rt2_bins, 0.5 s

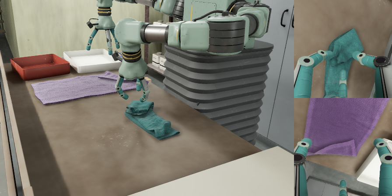R 413 -297 158, 0 0 -100, -9 -100 0, 142, tips 0 -83 146, 71 41 147, -71 41 146. L 452 118 85, -21 -26 -94, -66 -67 34, 50, tips 0 33 146, 29 -16 146, -28 -17 147. Base. Camera 848 959 440, -43 -82 -37, -89 46 2

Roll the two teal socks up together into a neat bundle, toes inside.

0 128 128 128 128 128 128 0 128 128 128 128 128 128 128 128 128 104 104 125 181 78 118 165 128 128 128 128 128 128 128 128 128 128 128 128
